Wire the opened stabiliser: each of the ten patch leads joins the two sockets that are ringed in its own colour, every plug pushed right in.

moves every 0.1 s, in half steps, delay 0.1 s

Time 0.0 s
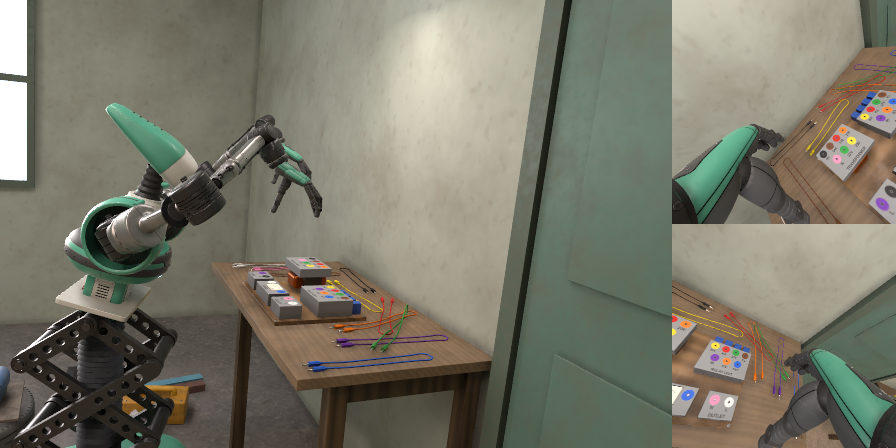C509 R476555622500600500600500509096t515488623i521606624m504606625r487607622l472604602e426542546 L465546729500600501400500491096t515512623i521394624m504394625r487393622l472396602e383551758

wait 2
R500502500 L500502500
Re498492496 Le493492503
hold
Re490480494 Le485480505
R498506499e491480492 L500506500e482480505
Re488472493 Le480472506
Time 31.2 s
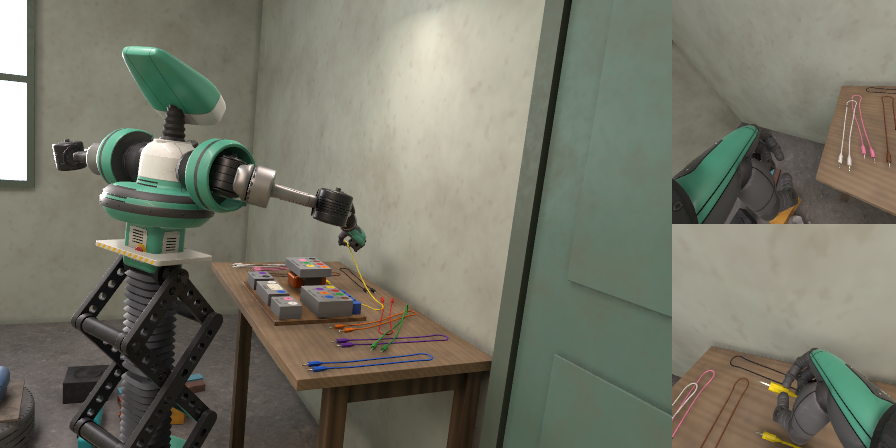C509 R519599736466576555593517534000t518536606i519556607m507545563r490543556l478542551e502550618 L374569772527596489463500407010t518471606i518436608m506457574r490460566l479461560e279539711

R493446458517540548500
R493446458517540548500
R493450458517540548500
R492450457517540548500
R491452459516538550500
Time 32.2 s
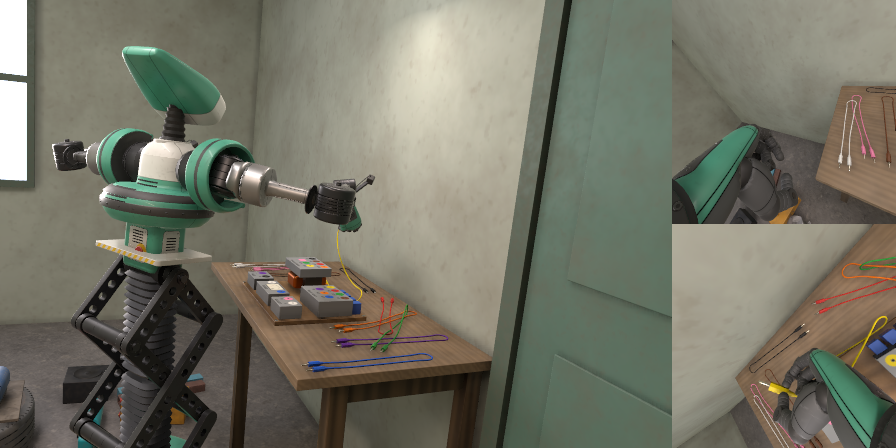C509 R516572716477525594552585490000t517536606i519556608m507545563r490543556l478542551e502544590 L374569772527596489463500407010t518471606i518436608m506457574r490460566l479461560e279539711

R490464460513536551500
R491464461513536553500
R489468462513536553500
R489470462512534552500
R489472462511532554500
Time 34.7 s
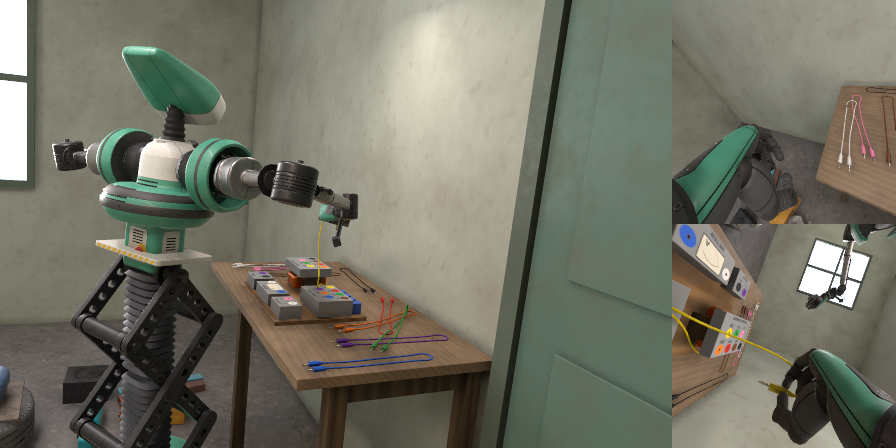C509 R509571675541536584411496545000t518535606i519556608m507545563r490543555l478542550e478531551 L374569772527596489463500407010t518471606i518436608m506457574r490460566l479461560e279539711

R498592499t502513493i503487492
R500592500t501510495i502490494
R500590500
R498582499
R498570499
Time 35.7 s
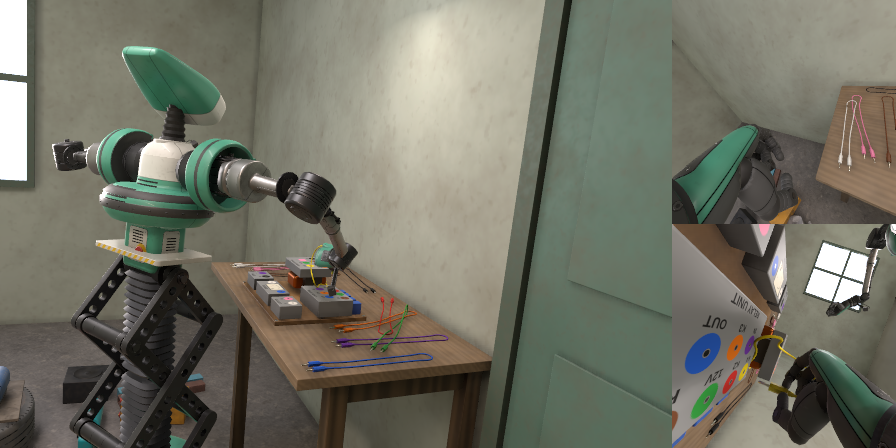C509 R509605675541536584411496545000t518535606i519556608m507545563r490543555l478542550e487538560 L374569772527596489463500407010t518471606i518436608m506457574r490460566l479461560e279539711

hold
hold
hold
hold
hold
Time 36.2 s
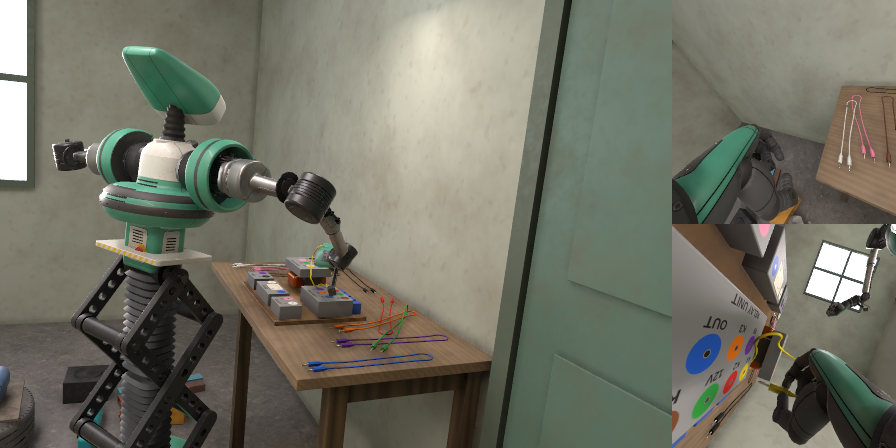C509 R509605675541536584411496545000t518535606i519556608m507545563r490543555l478542550e487538560 L374569772527596489463500407010t518471606i518436608m506457574r490460566l479461560e279539711

hold
hold
hold
hold
R494516498501500498500
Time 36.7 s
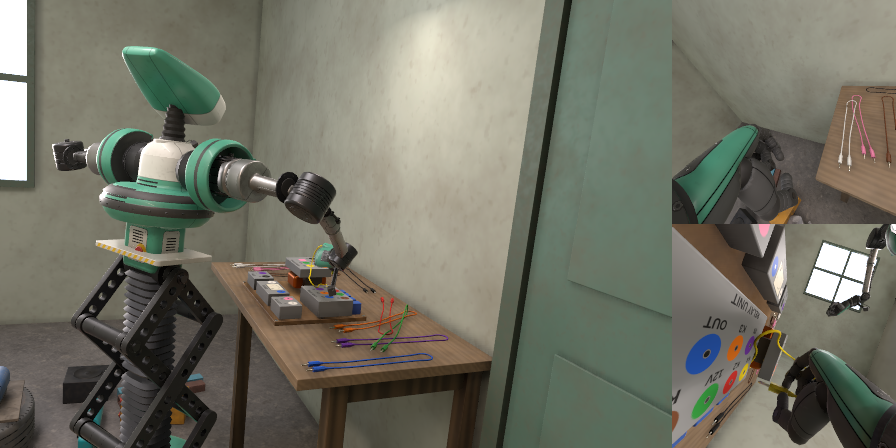C509 R509605674541536584411496545000t518535606i519556608m507545563r490543555l478542550e487538560 L374569772527596489463500407010t518471606i518436608m506457574r490460566l479461560e279539711

R489530498
R491530499501500498500
R497522501
R500516500
R498512499
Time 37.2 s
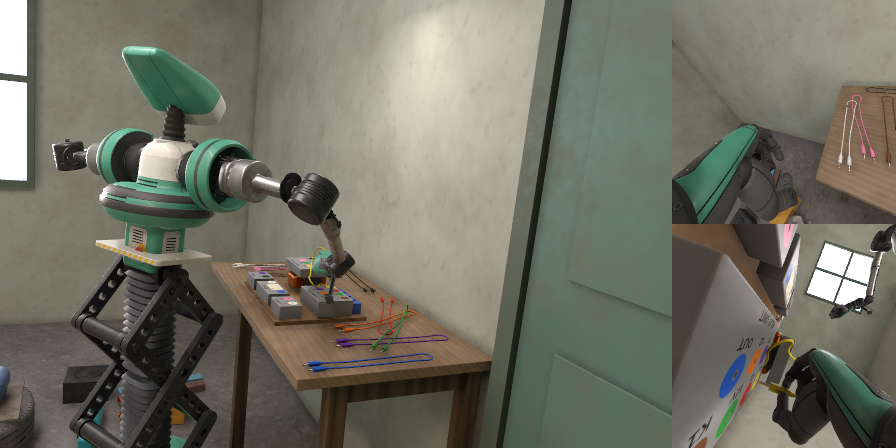C509 R507611674541535584411497545000t518535606i519556608m507545563r490543555l478542550e489539562 L374569772527596489463500407010t518471606i518436608m506457574r490460566l479461560e279539711

R498508499
hold
R500502500
hold
hold
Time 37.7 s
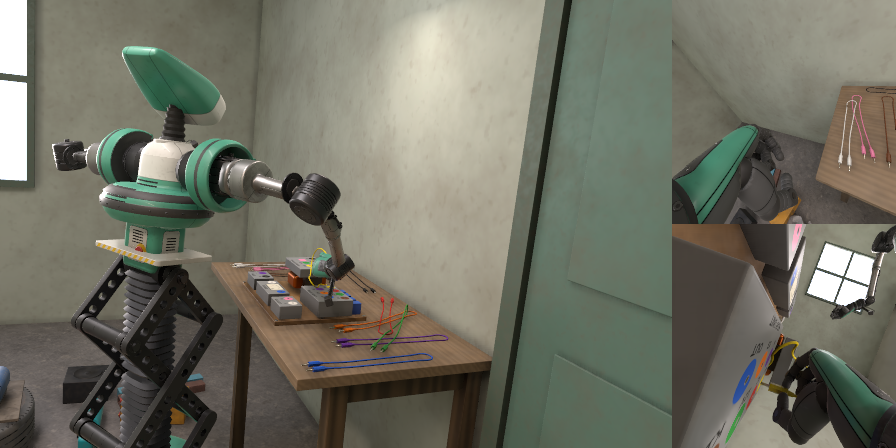C509 R507612674541535584411497545000t518535606i519556608m507545563r490543555l478542550e490539563 L374569772527596489463500407010t518471606i518436608m506457574r490460566l479461560e279539711

hold
R501508498
R503514499
R504518498t503512494i503488492
R504522498t503514493i503486491
R503522499t504516491i504484489
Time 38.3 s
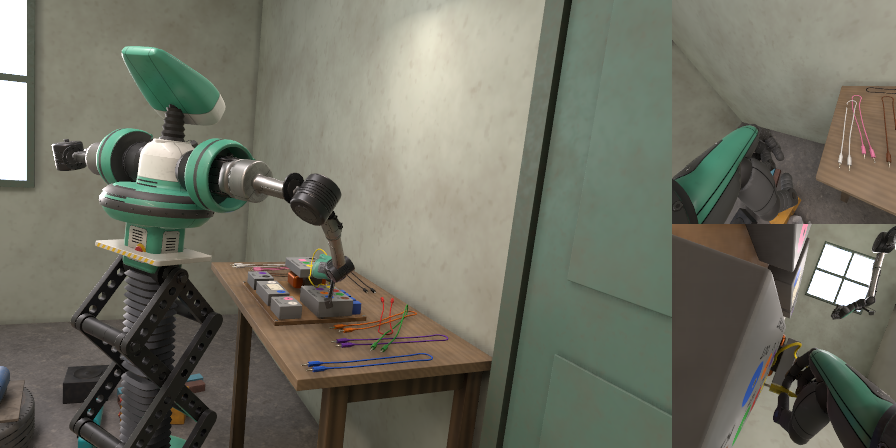C509 R507614674541535584411497545000t517535606i519556608m507545563r490543555l478542550e491540565 L373569772527596489463500407010t518471606i518436608m506457574r490460566l479461560e279539711

R504526498t504519489i504482487
R505530496t505521488i505480485
R503532495t504523485i505478483
R504532498
R503534495t506522485
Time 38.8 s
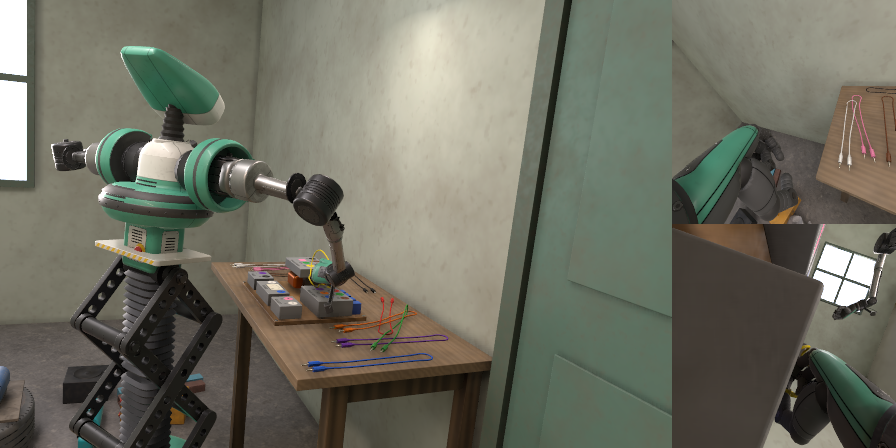C509 R508617674541534585411496545000t515536605i519556608m507545563r490543555l478542550e492540567 L373569772528596489463500407010t518471606i518436608m506457574r490460566l479461560e279539711

R502530497t508522486
hold
R500516496
R499506497
hold
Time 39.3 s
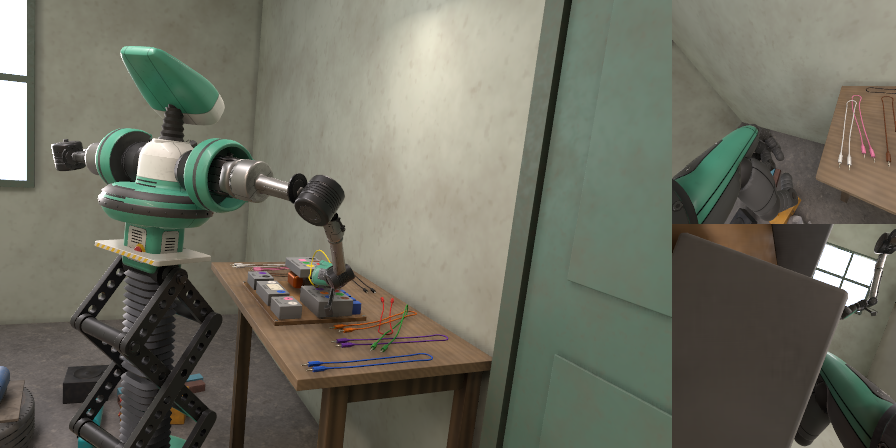C509 R508618674541535584411496545000t511537604i519556608m507545563r490543555l478542550e493540568 L373569772528596489463500407010t518471606i518436608m506457574r490460566l479461560e279539711

R499506497
hold
hold
R500500500500500500500
hold
hold
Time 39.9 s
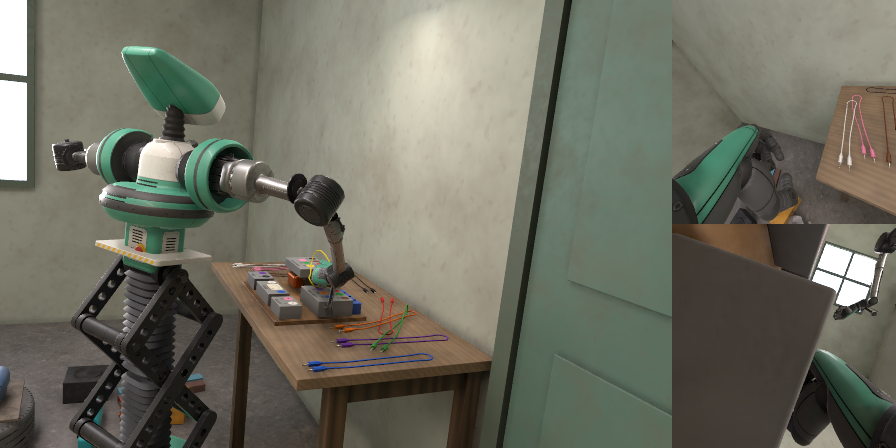C509 R508618674541535584411496545000t513537605i519556608m507545563r490543555l478542550e492540567 L373569772527596489463500407010t518471606i518436608m506457574r490460566l479461560e279539711

hold
R500500500500500500500
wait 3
Rt506521487i505479484
Rt503511494i502489493
Rt500499500i500499500
Ri500501500
Rt501498500i500501500
Rt501498500i500502499
Rt501496500i500503499
Rt502493501i499508499m500499505r500499502l500499501
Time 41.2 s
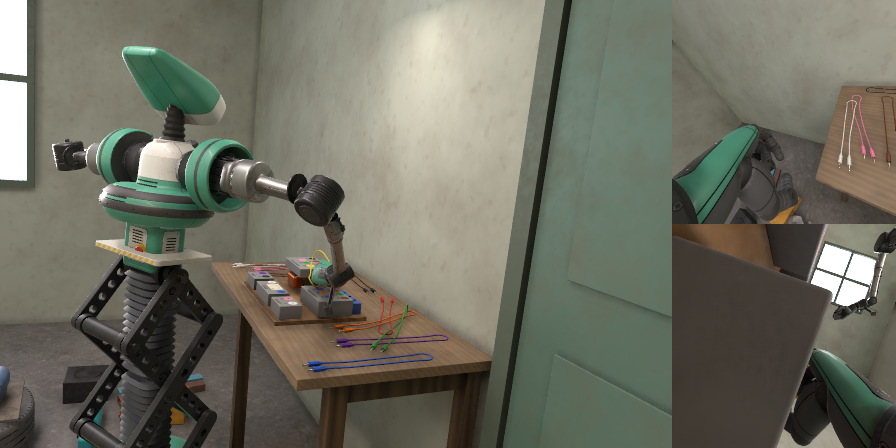C509 R507618674541535584411496545003t513534605i519559608m507545563r490543555l478542550e492540567 L374569772527596489463500407010t518471606i518436608m506457574r490460566l479461560e279539711

Rt503494501i499506500m500499506r500498506l501498505
Rt503498501m500500506r500499504l501498504
Rm500500506r500499507l501499506
R497496493m500500505
R494492484498500499500t501499500i500501500r500499505l500500504
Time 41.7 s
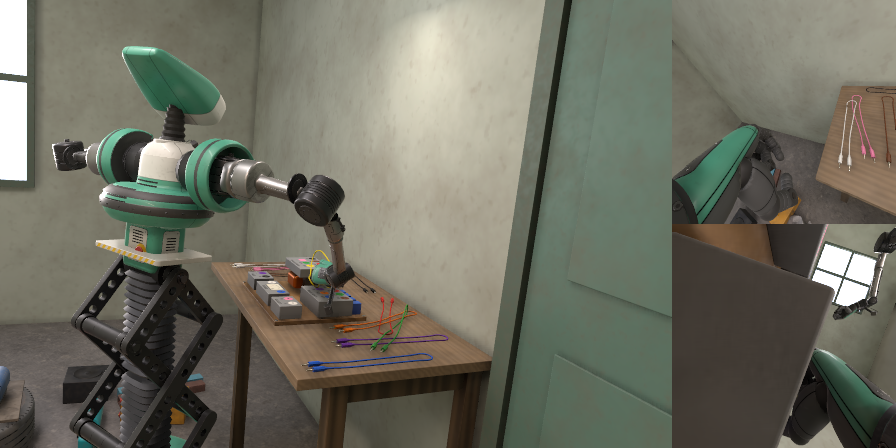C509 R508618674541535584411496545011t517528606i518565608m507544570r490541561l478540555e492540567 L374569772527596489463500407010t518471606i518436608m506457574r490460566l479461560e279539711

R489470476t500494500i499506500m500500502r500500502
R485442472t499489501i499512500r500500501
R487422475t497485506i498515506
R492416486t497484513i498517515
R497426498t499487514i499509513
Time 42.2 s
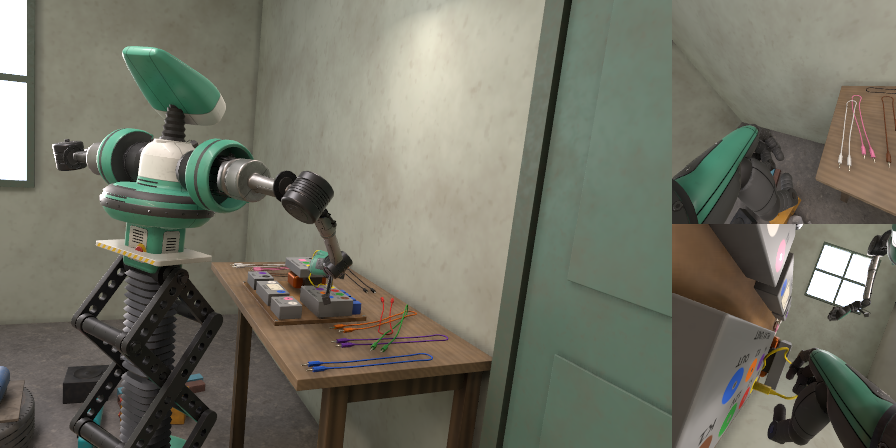C509 R505607669541536584411497545027t516518608i516577610m507544574r490541566l478539559e484537556 L374569772527596489463500407010t518471606i518436608m506457574r490460566l479461560e279539711

R501442503i500505507
R502462501i500502502
R503474499t500500501i500502501
R500484500t500499501
hold
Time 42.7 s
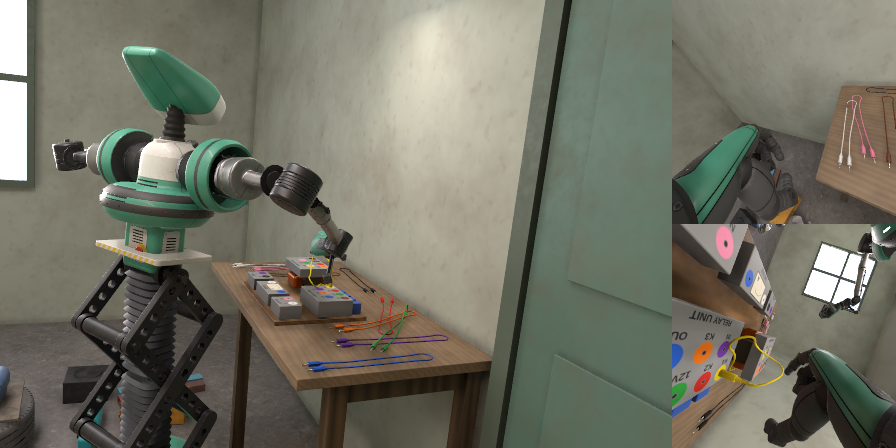C509 R505594668541536584411497545046t515505622i515589623m507544574r490541566l478539559e479533551 L374569772527596489463500407010t518471606i518436608m506457574r490460566l479461560e279539711

Rt500499500
hold
hold
B500500505
B500500519
B500500538
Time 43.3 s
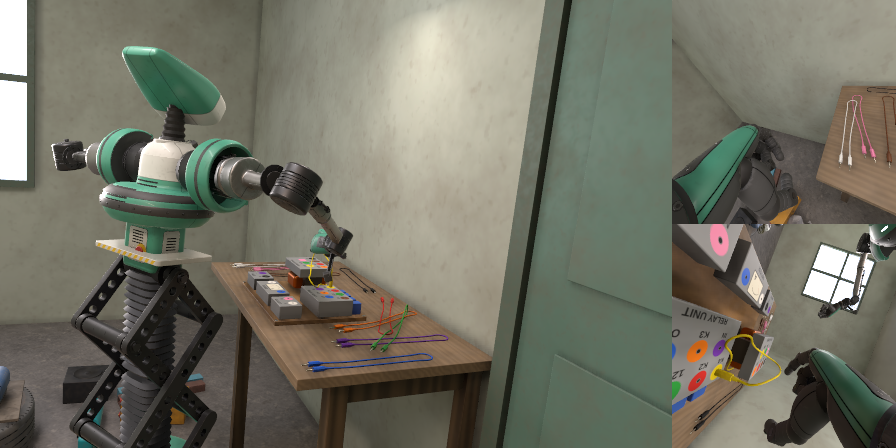C509 R504593669540536584410497544047t515505623i515589623m507544574r490541566l478539559e479533551 L372569772527596489464500407010t518471606i518436608m506457574r490460566l479461560e279539710

B500500554
B500500563
B500500564
B500500559
B500500548
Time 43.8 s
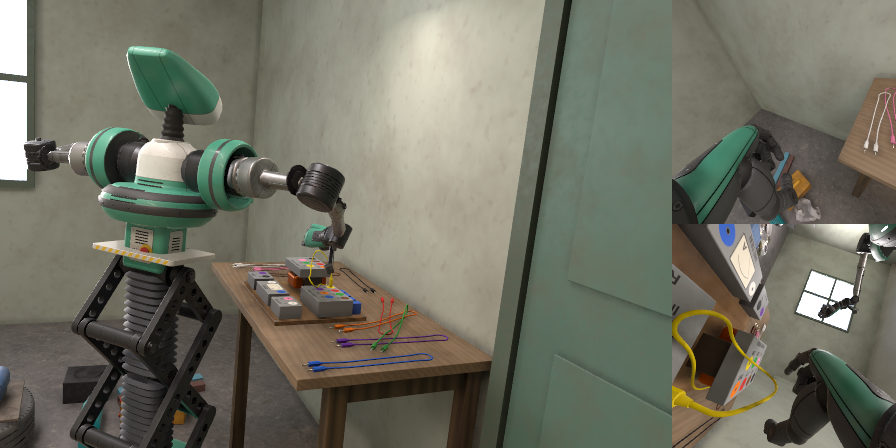C509 R494593693522536591403497525047t515505623i515589623m507544574r490541566l478539559e492533571 L345569767529596495483500401010t518471606i518436608m506457574r490460566l479461560e267539690

B500500531
hold
hold
hold
hold
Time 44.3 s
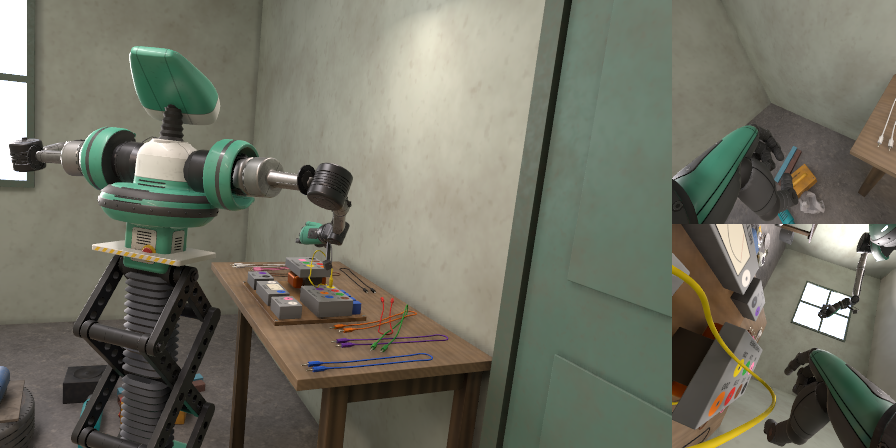C509 R490593701516536592402497518047t515505623i515589623m507544574r490541566l478539559e498533582 L335569764529596497490500400010t518471606i518436608m506457574r490460566l479461560e262539679

hold
R501496506495502504500
R502490511491504511500
R507482523482508522500
R509476534472514532500
R513472544465518540500
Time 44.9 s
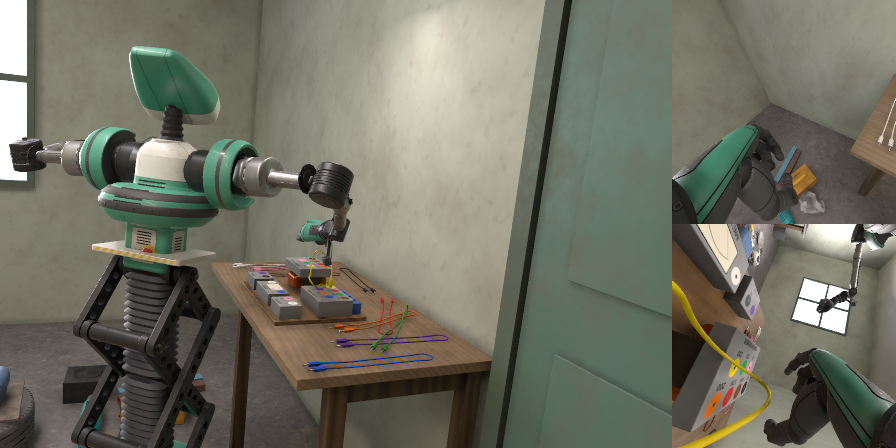C509 R490591704515543589403491521047t515505623i515589623m507544574r490541566l478540559e499532584 L335569764529596497490500400010t518471606i518436608m506457574r490460566l479461560e262539679

R514470549462522542500
R515474552462526545500
R515482552463530547500
R515492552465532549500
R517500551466532547500
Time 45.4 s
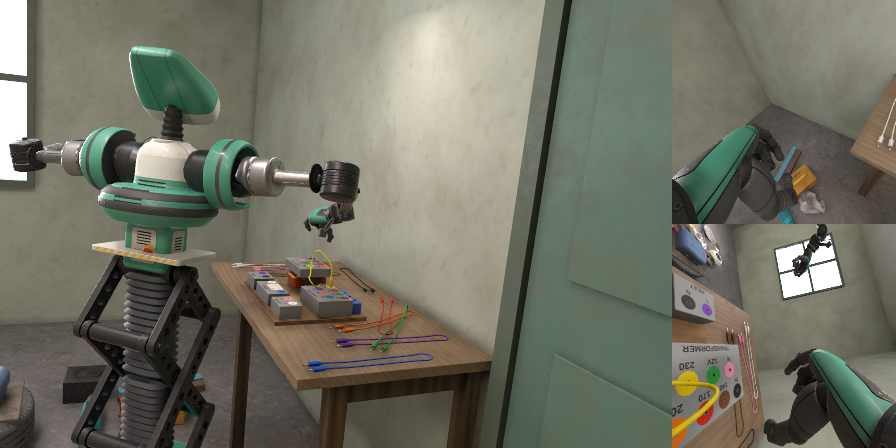C509 R494586715509574567418468547047t515505623i515589623m507544574r490541566l478539559e505531595 L335569764529596497490500400010t518471606i518436608m506457574r490460566l479461560e262539679

R517510551466534547500
R517520551467534548500
R516532550470536547500
R516540550471536546500
R517550548471538546500
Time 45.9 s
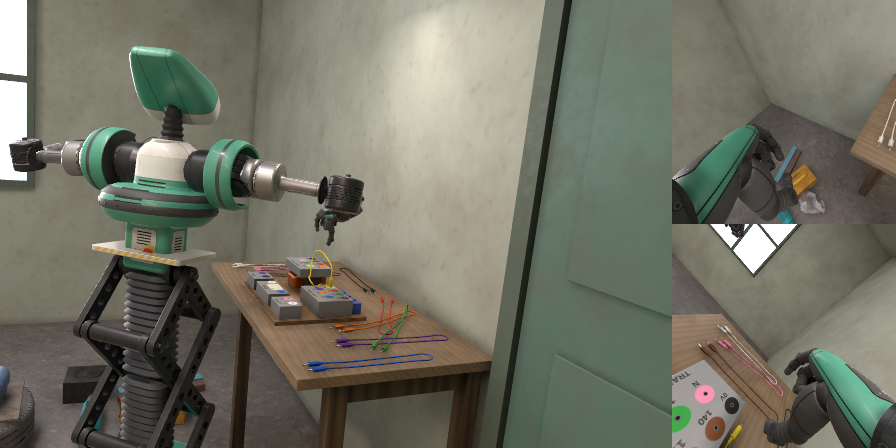C509 R497591728489590541452459578047t515505623i515589623m507544574r490541566l478539559e508541609 L335569764529596497490500400010t518471606i518436608m506457574r490460566l479461560e262539679

R518558549473538547500e501532562
R518566547474536545500
R517570544476534542500
R512580534480530535500
R510582525486522526500
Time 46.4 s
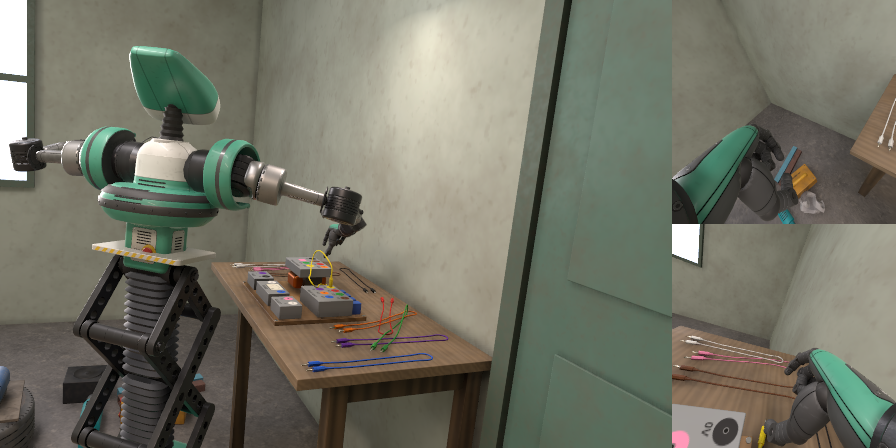C509 R500606740462589526495470595047t515505623i515589623m507544574r490541566l478539559e508550625 L335569764529596497490500400010t518471606i518436608m506457574r490460566l479461560e262539679

R506580513491514514500
R501570506497506505500
R500552500
R501532498
R500512500
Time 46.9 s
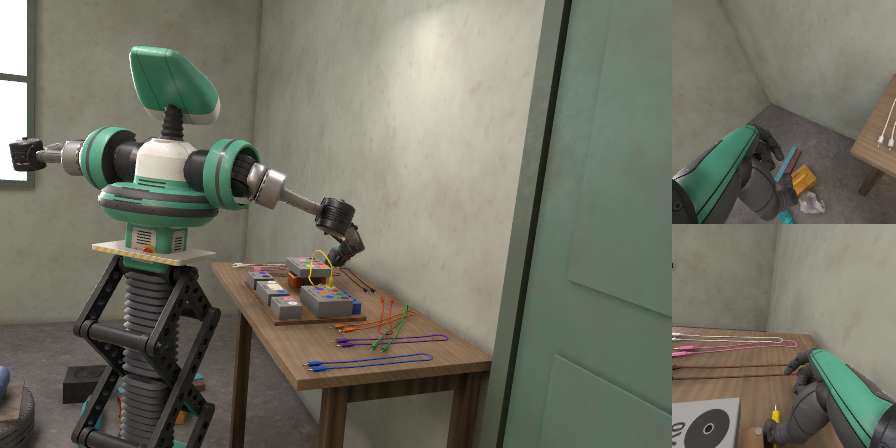C509 R501625744453585524509478597047t515505623i515589623m507544574r490541566l478540559e504560633 L335569764529596497490500400010t518471606i518436608m506457574r490460566l479461560e262539679

R500504500
hold
hold
hold
R502510501
R502520501
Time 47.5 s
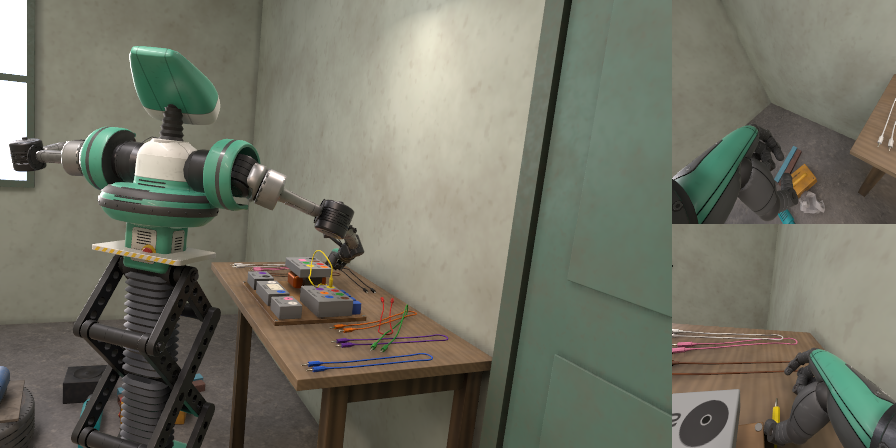C509 R501627744454585524509478597047t515505623i515589623m507544574r490541566l478539559e504561634 L335569764529596497490500400010t518471606i518436608m506457574r490460566l479461560e262539679

R501526503
R502522501t499500500
R497520498
R503506502t498500500
R521504504
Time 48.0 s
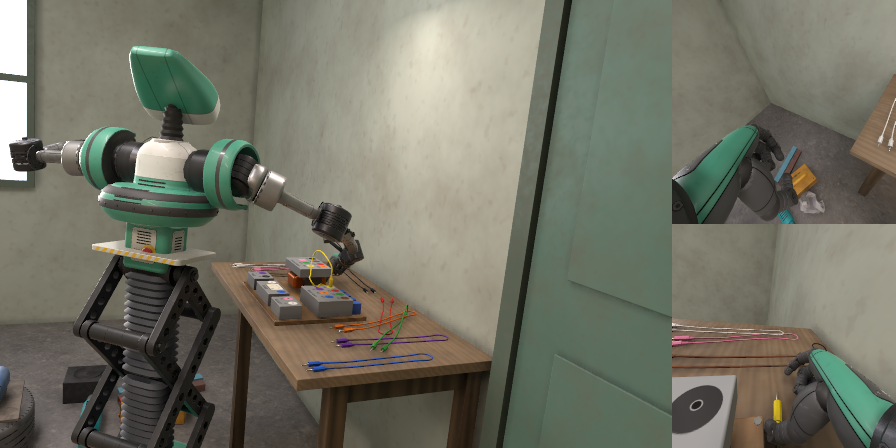C509 R502631744453585524509478597047t515505623i515589623m507544574r490541566l478539559e502564636 L335569764529596497490500400010t518471606i518436608m506457574r490460566l479461560e262539679

R542504508
R557502510t496500500
R559502511t495500500
R559502511
R554502508t494500500
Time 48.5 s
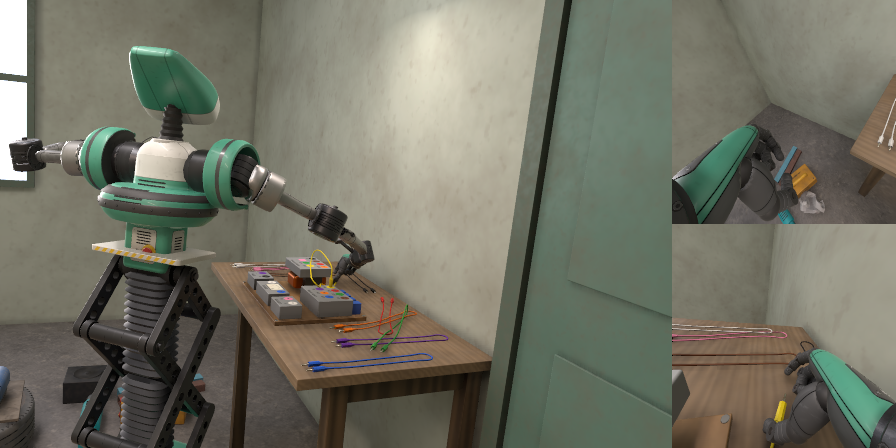C509 R513632746453585524509478597047t516505623i515589623m507544574r490541566l478539559e499565643 L335569764529596497490500400010t518471606i518436608m506457574r490460566l479461560e262539679

R536502504
R513498501t494499500
R500490500t494499500
R492480497
R492468497500500500500t501500500
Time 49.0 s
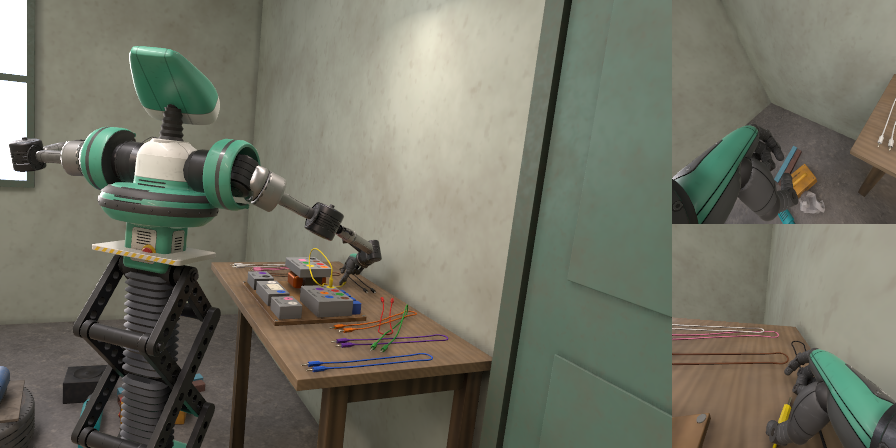C509 R518630747453585524509478597047t511504623i515589623m507544574r490541566l478539559e497565649 L335569764529596497490500400010t518471606i518436608m506457574r490460566l479461560e262539679

R497462498t503500500
R500472500t503500500
Rt502500500
Rt502500500
hold
hold
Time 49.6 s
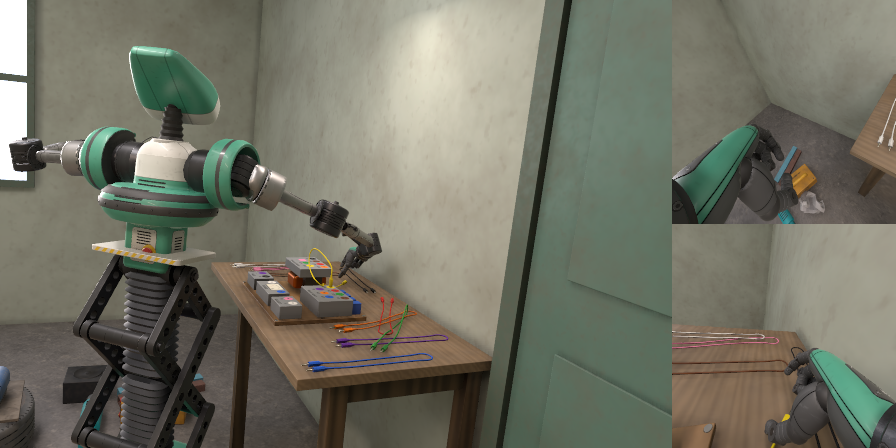C509 R517625747453585524509478597047t514505623i515589623m507544574r490541566l478539559e500562644 L335569764529596497490500400010t518471606i518436608m506457574r490460566l479461560e262539679

hold
R499492497503504499500
R499482497506508502500
R502474494513516501500
R501468491519526503500t500501498i500497496
R499466487527540505500t500505492i500491487
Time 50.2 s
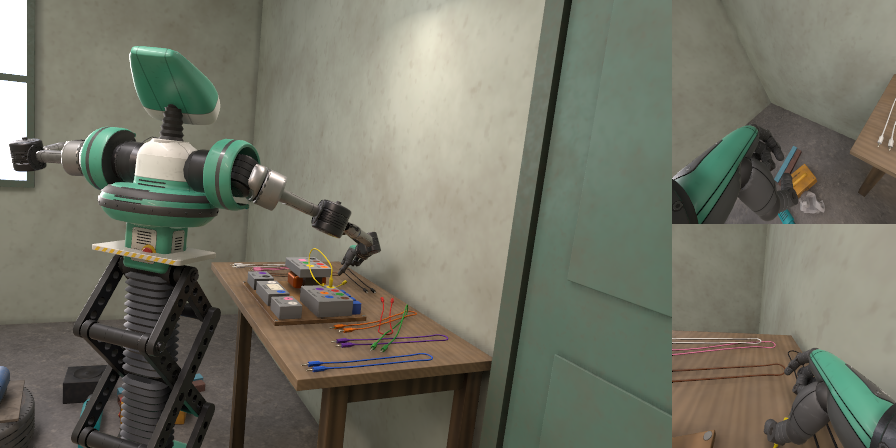C509 R518621747455584530515474595047t515505623i515589623m507544574r490541566l478540559e502561639 L335569764529596497490500400010t518471606i518436608m506457574r490460566l479461560e262539679

R499466487530548509500t501511484i501489485
R499470487526554512500t501512486i501490489
R499474487519558515500t501511491i501490496
R498480489510560518500t501509497i501490499
R501484491502560520500t502511500i501495500
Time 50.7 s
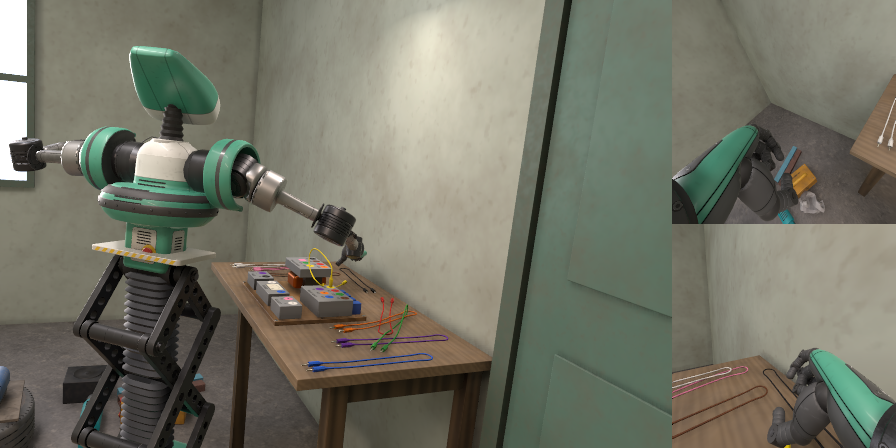C509 R518613745469570564555458572026t516518607i516574608m507544574r490541566l478540559e504563619 L335569764529596497490500400010t518471606i518436608m506457574r490460566l479461560e262539679

R500490493495560523500t501508500i501495500
R500498493492560523500t499498500i500497499
R499506494488558523500t500504497i502489495m500500498r500500498l501500498
R499516494483556523500t500499500i500499500m499500500r500500501l501500500
R499522497479556522500t501502501r500500501e487530551
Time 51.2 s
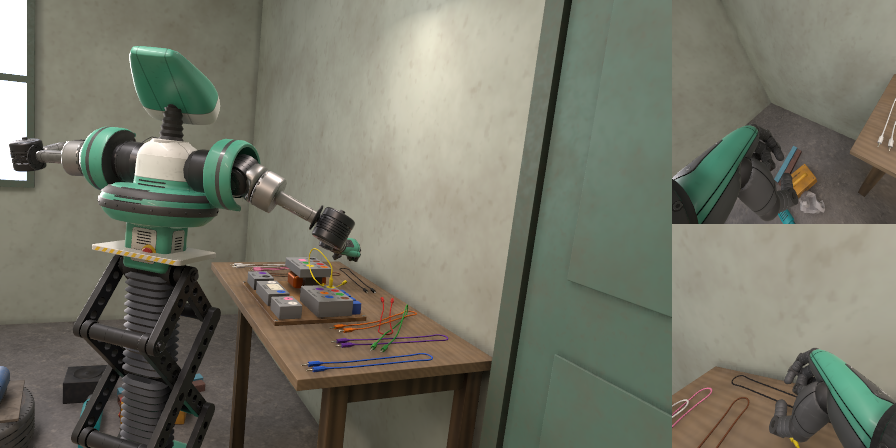C509 R519611743492569572591475534013t517526606i518563606m507544574r490541565l478539559e503565617 L335569764529596497490500400010t518471606i518436608m506457574r490460566l479461560e262539679

R501528498474556522500t500502500i500499501r500500501
R501534498471554520500t501511495i502490495m500500497r500500497l500500498
R500542500467552519500t500501500i500501501m500500501r500499500l500500501
R502546501463548517500i499505502m500500501r500500501
R503550502463542514500
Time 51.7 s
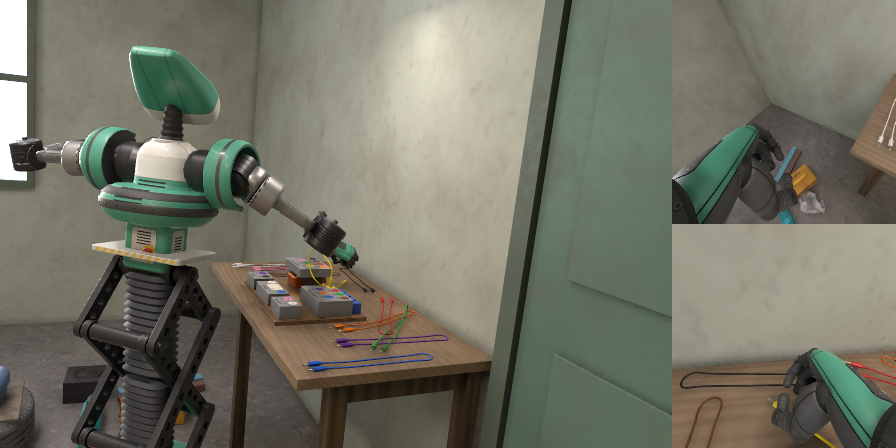C509 R520619741509584553599496489001t518534604i519558605m506543572r490540564l479539558e497574633 L335569764529596497490500400010t518471606i518436608m506457574r490460566l479461560e262539679

R502550501468532513500
R501546503475522510500t500499500
R502534501483512504500
R500524500492504502500
R501512498497502501500
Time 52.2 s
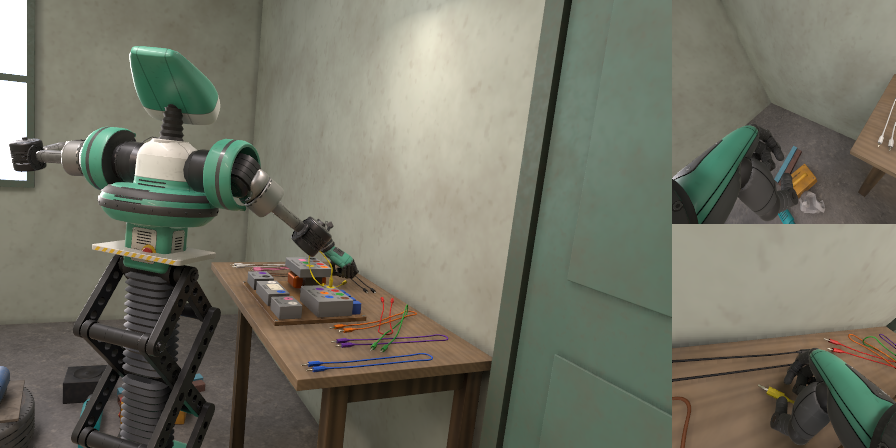C509 R520632740510596528594500465010t517530606i518565608m506544574r490540566l479539560e488578651 L335569764529596497490500400010t518471606i518436608m506457574r490460566l479461560e262539679

hold
hold
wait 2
R501508498500496500500
R504516498500492500500
R504520498
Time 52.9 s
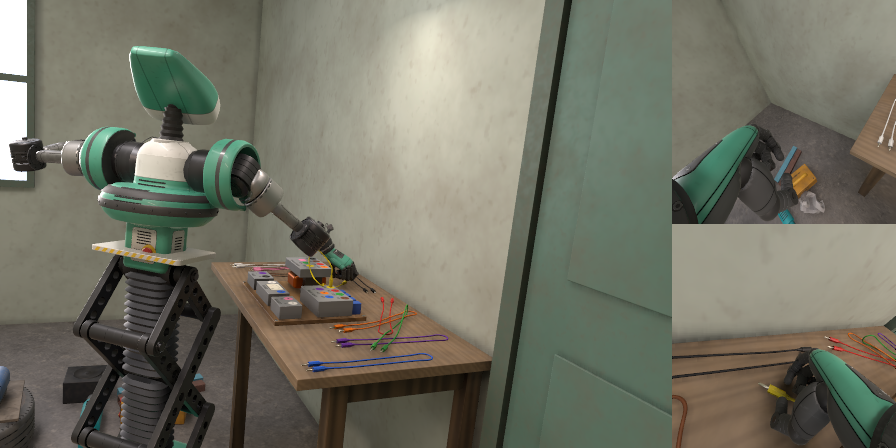C509 R520634740510596526594500465010t517530606i518565608m506544574r490540566l479539560e487578651 L335569764529596497490500400010t518471606i518436608m506457574r490460566l479461560e262539679

R501518498
R497514501
R500508500
hold
hold
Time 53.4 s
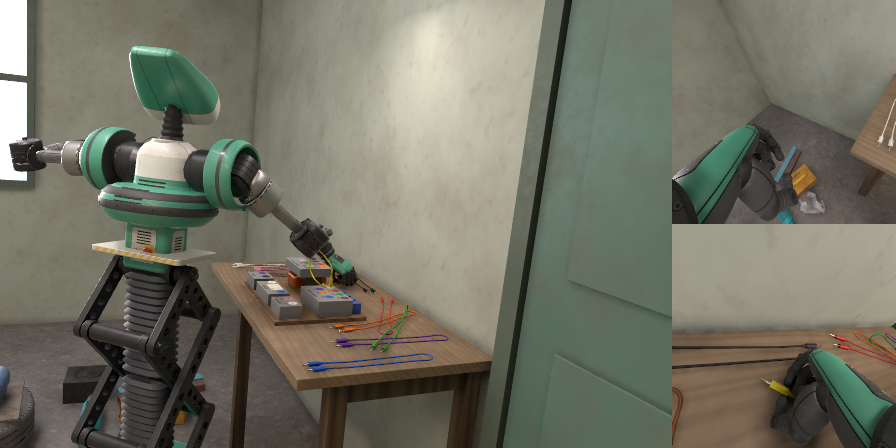C509 R520638740509596527595500467010t517529606i518565608m506544574r490540566l479539560e486579651 L335569764529596497490500400010t518471606i518436608m506457574r490460566l479461560e262539679

Rt500502500i500497500
R500502500t500505500i500495500
hold
Ri501495500
Ri501495500
Rt500501500i501495500
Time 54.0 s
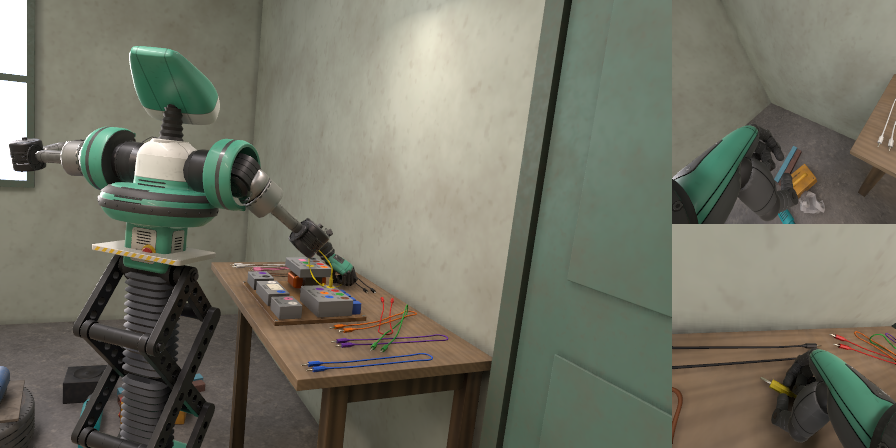C509 R520638740509596527595500467003t518534606i518559608m506543574r490540566l479539560e486579651 L335569764529596497490500400010t518471606i518436608m506457574r490460566l479461560e262539679

Rt500501499i500497498l500500499
Rt501511494i502489493m500500498r500500497l500500498
Rt503520487i504482486m500500497l501500497
Rt503521487i504482487m500500497r500500497
Rt502518491i503484491m500500497r500500497l501501497
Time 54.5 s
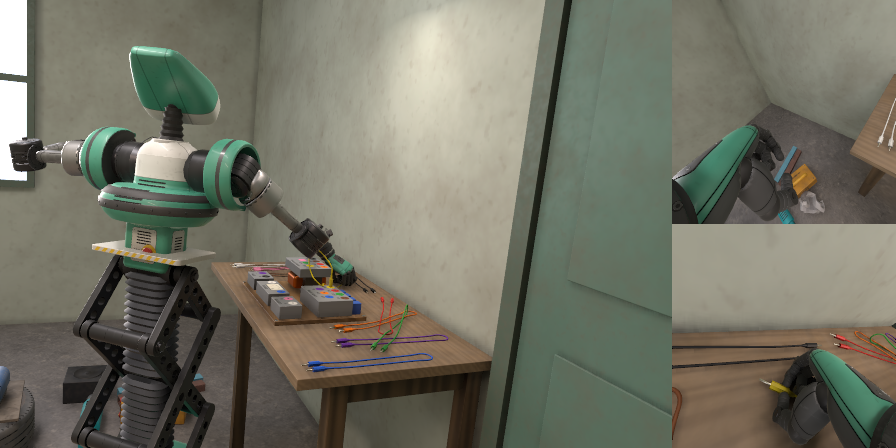C509 R520639740509596527595500467000t518536604i519556606m506543572r490540564l479540558e486579651 L335569764529596497490500400010t518471606i518436608m506457574r490460566l479461560e262539679

Rt501513494i502488494m500500497r500500497
Rt501509496i502490496m500500497r500500497l500500498
Rm500500497r500500497l500500498
Rm500500497l500500498
R500498500t502510495m500500497r500501497l500501498e508494498
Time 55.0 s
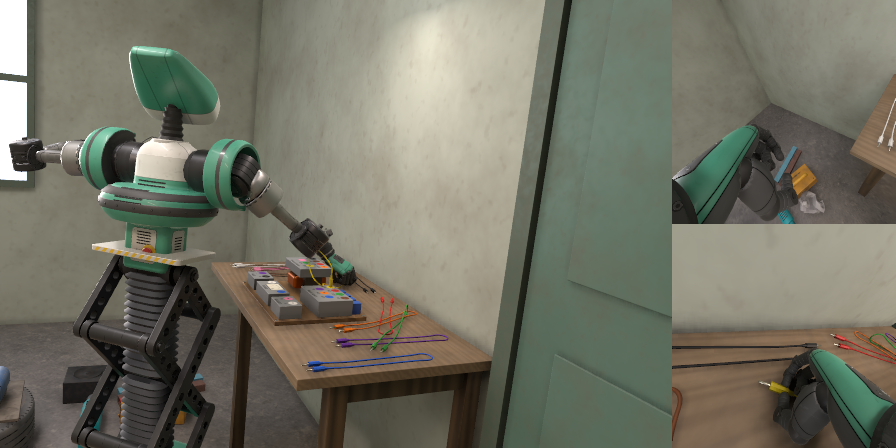C509 R520638740509596527595500467000t517536605i520556607m506544567r490540559l479540554e486579651 L335569764529596497490500400010t518471606i518436608m506457574r490460566l479461560e262539679

R501488498500498500500e510492495
R502474497497494501500i500490494m500501498l500501498e514490490
R500460488494486501500
R498454480492474502500m500501498r500501499
R500452469487458501500
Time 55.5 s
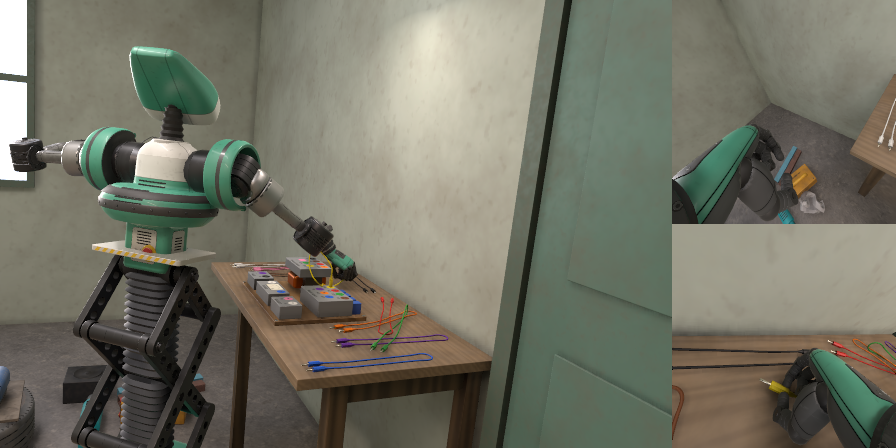C509 R520633738507597525597500474000t518536605i519556607m506544564r490541557l478541551e490577649 L335569764529596497490500400010t518471606i518436608m506457574r490460566l479461560e262539679

R501452461485448502500t502511494i503489493r499501499
R499450452486440500500t502514493i503486492r499501499
R498448451487438499500t501511494i502489493
R496448450490436496500t502514493i503487492
R498448451494436494500t502516491i501484490r500501500
